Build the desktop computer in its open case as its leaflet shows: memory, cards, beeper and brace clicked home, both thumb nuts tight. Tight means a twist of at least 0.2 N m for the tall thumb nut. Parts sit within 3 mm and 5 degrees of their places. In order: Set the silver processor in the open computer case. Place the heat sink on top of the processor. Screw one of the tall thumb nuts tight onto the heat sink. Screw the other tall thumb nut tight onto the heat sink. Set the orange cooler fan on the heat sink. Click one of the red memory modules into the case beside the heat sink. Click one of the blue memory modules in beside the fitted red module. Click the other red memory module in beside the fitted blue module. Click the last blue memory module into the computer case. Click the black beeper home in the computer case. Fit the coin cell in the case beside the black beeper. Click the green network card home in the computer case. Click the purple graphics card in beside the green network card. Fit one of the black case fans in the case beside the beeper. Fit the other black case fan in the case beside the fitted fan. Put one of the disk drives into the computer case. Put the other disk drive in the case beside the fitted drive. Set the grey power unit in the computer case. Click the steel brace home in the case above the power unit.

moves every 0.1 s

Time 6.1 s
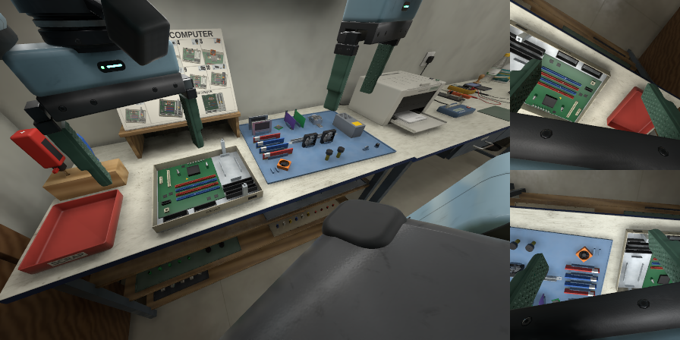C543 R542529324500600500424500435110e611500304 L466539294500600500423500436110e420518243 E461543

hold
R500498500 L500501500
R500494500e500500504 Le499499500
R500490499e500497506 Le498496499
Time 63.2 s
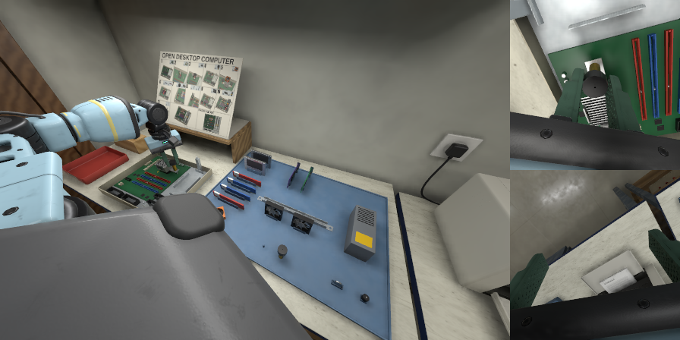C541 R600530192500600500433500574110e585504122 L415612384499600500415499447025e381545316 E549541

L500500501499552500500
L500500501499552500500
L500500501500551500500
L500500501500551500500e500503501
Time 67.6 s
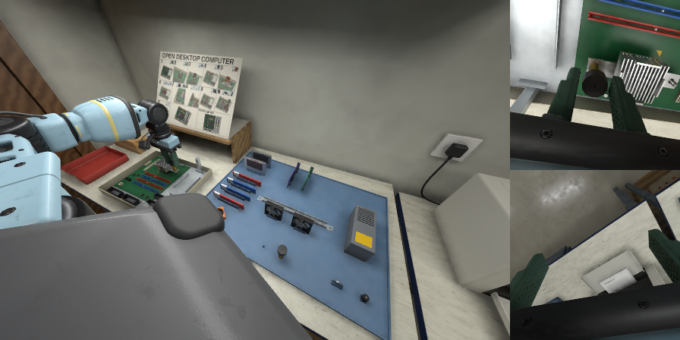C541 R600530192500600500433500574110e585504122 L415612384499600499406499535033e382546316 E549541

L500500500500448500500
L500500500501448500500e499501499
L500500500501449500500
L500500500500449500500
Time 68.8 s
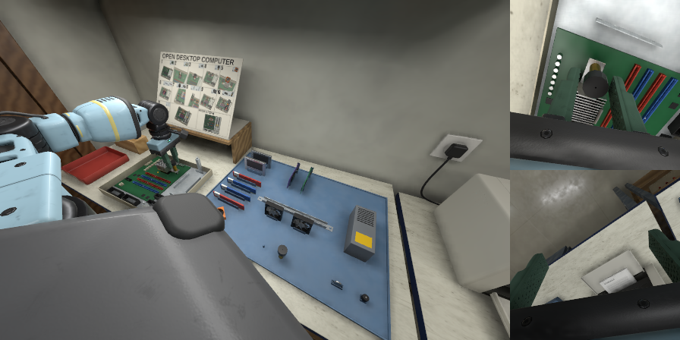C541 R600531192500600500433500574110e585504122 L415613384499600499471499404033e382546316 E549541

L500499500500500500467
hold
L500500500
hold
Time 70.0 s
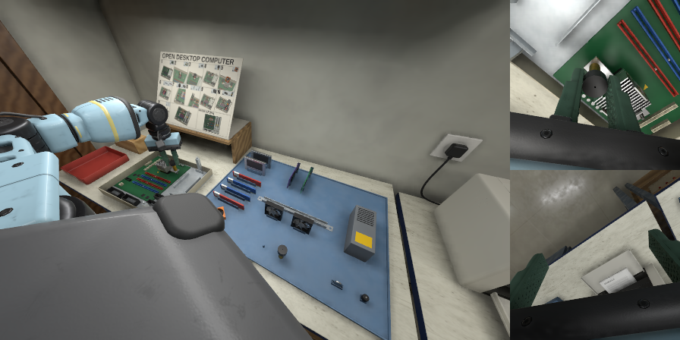C541 R600530192500600500433501574110e585504122 L415612384499600500400499492025e382546316 E549541

L500500500499552500500
L500500500499552500500
L500500500500551500500e499502499
L500500500500552500500
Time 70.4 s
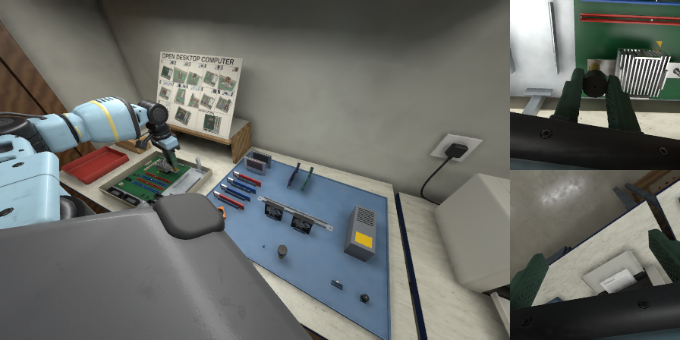C541 R600530192500600500433500574110e585504122 L415612384499600500424499565025e382546316 E549541

L500500500499552500500
L500500500499551500500
L501500500499551499500e500501500
L501500500499552499500
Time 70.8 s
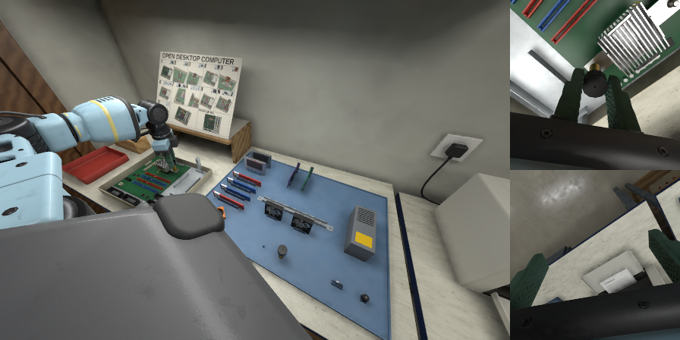C541 R600530192500600500433500574110e585504122 L414612384499600500493500600025e382545316 E549541

L500500500499551499500
L500500500499551499500e500503501
L500500500500552500500
L501500500500552500500
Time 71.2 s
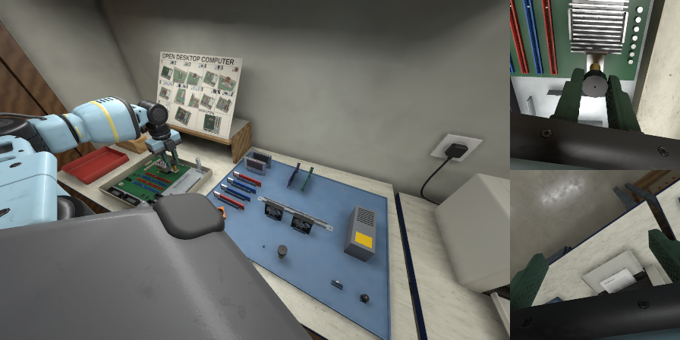C541 R600530192501600500433501574110e585504122 L415613384499600500558500582025e382546316 E549541

L501499500499552500500
L500499500499551500500e500501500
L500499500499551500500
L500499500500551499500
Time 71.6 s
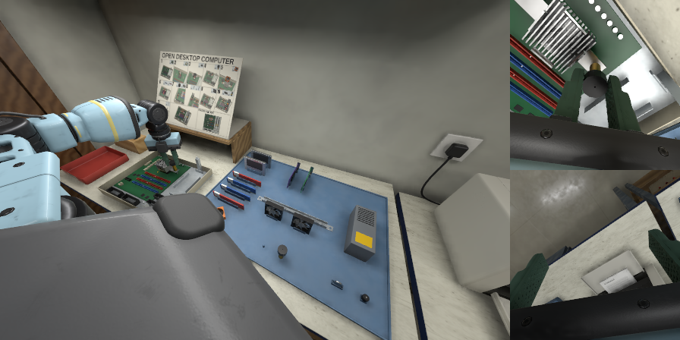C541 R600530192500600500433500574110e585504122 L415612384499600500600501508025e382546316 E549541

L500499500500548499500
L500499500500530500500e499502499
L500499500500511500500
hold
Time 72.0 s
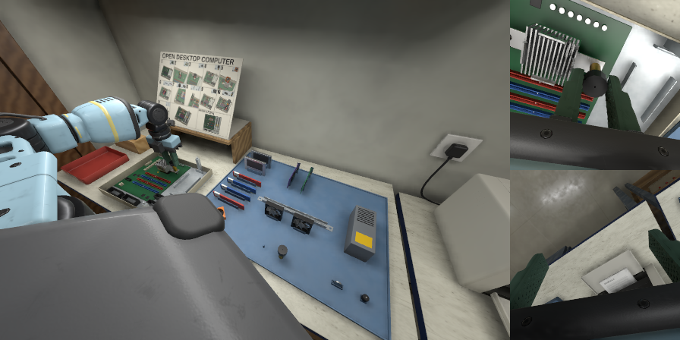C541 R600530192501600500433501574110e585504122 L415613384500600500596500471025e382546316 E549541

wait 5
L500498500
hold
hold
L500498500500500500515
L500498500500500500508
hold
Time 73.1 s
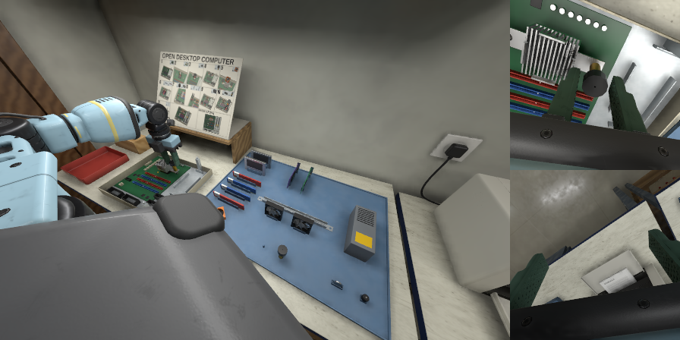C541 R600530192500600500433500574110e585504122 L415612384500600500596500471033e381546316 E549541

hold
L500501500500488500500
L500501500500467500500
L500500500500454500500
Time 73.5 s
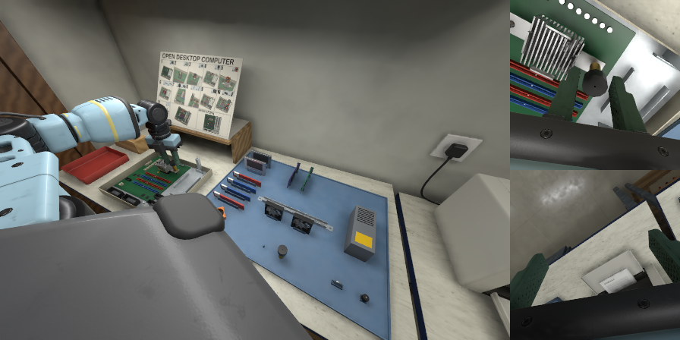C541 R600530192500600500433501574110e585504122 L415612384500600500599500486033e382546316 E549541

L500500500500450500500e500503501
L500500500500449500500
L500500500500448500500
L500500500500448500500
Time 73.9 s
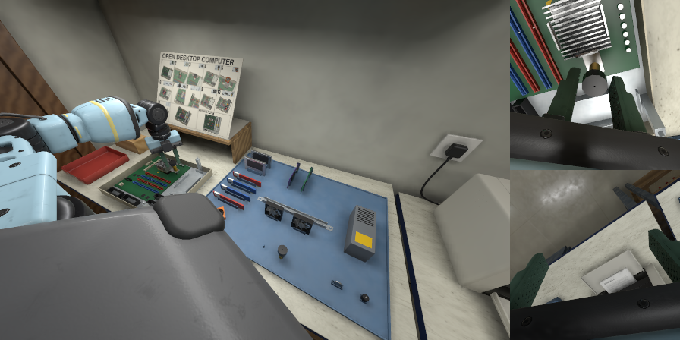C541 R600531192500600500433501574110e585504122 L415612384500600500581500558033e382546316 E549541

L501500500500449500500e500501500
L500500500500449500500
L500500500500449500500
L500500500500449500500e500502501
